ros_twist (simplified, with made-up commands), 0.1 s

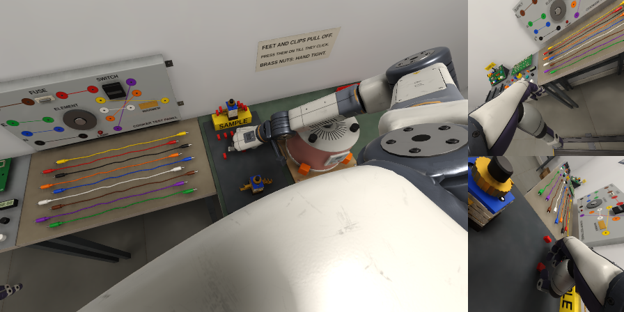R 457 -313 804, 34 -15 -93, 40 92 0, 10, tips 17 29 106, 18 64 107, 6 43 74, -10 41 66, -21 39 59. L 319 380 932, 0 0 -100, -100 0 0, 96, tips 15 12 123, 21 -106 124, 4 -106 125, -13 -107 122, -28 -104 102. Base. Head -34 60. Camera 105 -37 1525, 41 -28 -87, -56 -83 0

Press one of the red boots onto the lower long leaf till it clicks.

right_twist: {linear: {x: 0.004, y: 0.001, z: 0.006}, angular: {x: -0.05, y: -0.14, z: -0.36}}
right_gripper: {position: 0.012}
right_thumb: {thumb_x: 0.000, thumb_y: 0.000, thumb_z: 0.000}
right_index: {index_x: 0.000, index_y: 0.000, index_z: 0.000}
right_middle: {middle_x: 0.000, middle_y: 0.000, middle_z: 0.000}
right_ring: {ring_x: 0.000, ring_y: 0.000, ring_z: 0.000}
right_little: {little_x: 0.000, little_y: 0.000, little_z: 0.000}
left_twist: {linear: {x: 0.000, y: 0.000, z: 0.000}, angular: {x: 0.00, y: 0.00, z: 0.00}}
left_gripper: {position: 0.096}
left_thumb: {thumb_x: 0.000, thumb_y: 0.000, thumb_z: 0.000}
left_index: {index_x: 0.000, index_y: 0.000, index_z: 0.000}
left_middle: {middle_x: 0.000, middle_y: 0.000, middle_z: 0.000}
left_ring: {ring_x: 0.000, ring_y: 0.000, ring_z: 0.000}
left_little: {little_x: 0.000, little_y: 0.000, little_z: 0.000}
cmd_vel: {linear: {x: 0.000, y: 0.000}, angular: {z: 0.00}}
head: {pan: 0.00, tilt: 0.00}
